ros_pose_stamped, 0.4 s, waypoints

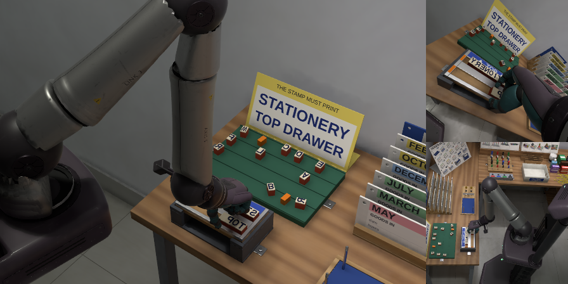R 399 -80 64, 1 2 -100, 97 23 2, 18, tips 15 24 124, 15 70 125, 6 43 69, -10 40 61, -22 39 55. Base. Camera -167 -778 1087, 46 59 -67, 77 -63 -3
pose: {position: {x: 0.3994, y: -0.0796, z: 0.0641}, orientation: {x: -0.621, y: -0.784, z: -0.011, w: 0.001}}
gripper: {position: 0.0175}
thumb: {thumb_x: 0.0151, thumb_y: 0.0242, thumb_z: 0.1241}
index: {index_x: 0.0151, index_y: 0.0701, index_z: 0.1254}
middle: {middle_x: 0.0064, middle_y: 0.0433, middle_z: 0.0692}
ring: {ring_x: -0.0096, ring_y: 0.0403, ring_z: 0.0607}
little: {little_x: -0.0216, little_y: 0.0389, little_z: 0.0548}
base: {forward: 0.0000, left: 0.0000, turn_left: 0.000}

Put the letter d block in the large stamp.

pose: {position: {x: 0.4011, y: -0.0784, z: 0.0833}, orientation: {x: -0.621, y: -0.784, z: -0.011, w: 0.001}}
gripper: {position: 0.0176}
thumb: {thumb_x: 0.0153, thumb_y: 0.0238, thumb_z: 0.1242}
index: {index_x: 0.0151, index_y: 0.0702, index_z: 0.1254}
middle: {middle_x: 0.0065, middle_y: 0.0433, middle_z: 0.0741}
ring: {ring_x: -0.0095, ring_y: 0.0401, ring_z: 0.0649}
little: {little_x: -0.0208, little_y: 0.0390, little_z: 0.0574}
base: {forward: 0.0000, left: 0.0002, turn_left: 0.000}
